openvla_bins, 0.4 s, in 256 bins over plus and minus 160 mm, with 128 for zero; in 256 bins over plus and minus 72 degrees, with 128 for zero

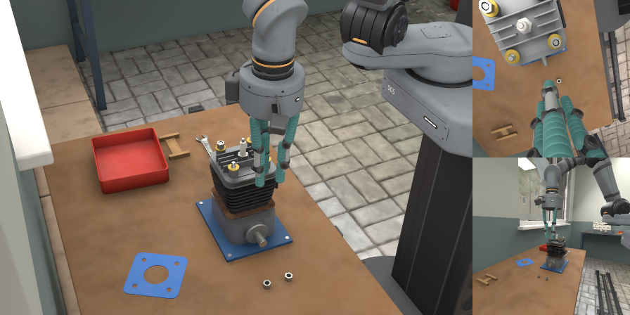R 55 27 1028, 0 80 60, 69 -43 58, 26. Base. Camera 852, 0 -80 -61

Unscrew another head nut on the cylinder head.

87 75 158 128 177 165 51 128 128 128
